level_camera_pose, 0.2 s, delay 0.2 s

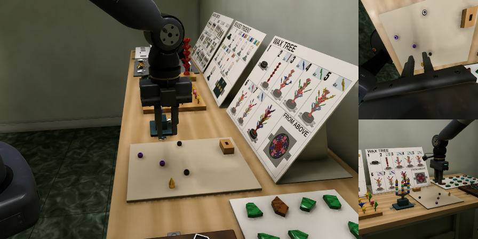R -33 310 600, 0 100 0, 98 0 19, 24. Base. Camera 420, 0 43 90, 100 1 0
R492577400500600500598500519024 B500500500

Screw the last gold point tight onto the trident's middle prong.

R494583387500600501588500547024
